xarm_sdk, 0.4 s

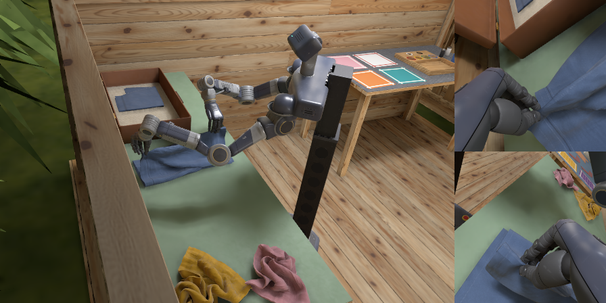R 405 65 126, -4 5 -100, -72 69 6, 0, tips 15 36 125, 21 50 126, 5 51 126, -13 47 122, -27 49 110. L 639 373 122, 0 0 -100, -75 67 0, 0, tips 16 -40 124, 22 -52 126, 4 -47 125, -13 -47 121, -28 -49 110. Base. Camera -79 1647 1165, 21 -79 -58, -95 -31 9
right.set_servo_cartesian([404.8, 65.4, 125.8, 176.3, 0.5, -134.0])
right.set_gripper_position(1)
right.move_thumb(15.1, 35.6, 124.8)
right.move_index(21.2, 49.9, 125.5)
right.move_middle(4.7, 51.5, 125.6)
right.move_ring(-12.8, 47.3, 122.0)
right.move_little(-27.3, 49.1, 109.5)
left.set_servo_cartesian([639.1, 372.7, 122.0, 180.0, 0.3, -131.7])
left.set_gripper_position(0)
left.move_thumb(16.1, -39.5, 124.2)
left.move_index(22.0, -52.3, 126.3)
left.move_middle(3.9, -47.1, 125.2)
left.move_ring(-12.9, -47.0, 121.4)
left.move_little(-28.1, -48.8, 109.6)
base.move(0.0, 0.0, 0.0)

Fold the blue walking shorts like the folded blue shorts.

right.set_servo_cartesian([418.3, 47.2, 96.3, 178.7, 0.3, -132.0])
right.set_gripper_position(0)
right.move_thumb(21.6, 82.7, 96.3)
right.move_index(17.8, 22.3, 110.3)
right.move_middle(5.0, 37.6, 117.7)
right.move_ring(-12.7, 47.8, 121.8)
right.move_little(-27.2, 49.1, 109.5)
left.set_servo_cartesian([648.8, 361.7, 102.7, 179.6, 0.4, -132.3])
left.move_thumb(21.7, -83.4, 95.6)
left.move_index(17.7, -23.0, 110.2)
left.move_middle(5.4, -33.8, 117.0)
left.move_ring(-12.8, -46.9, 121.4)
left.move_little(-28.0, -48.8, 109.6)
base.move(0.1, -0.1, 0.0)
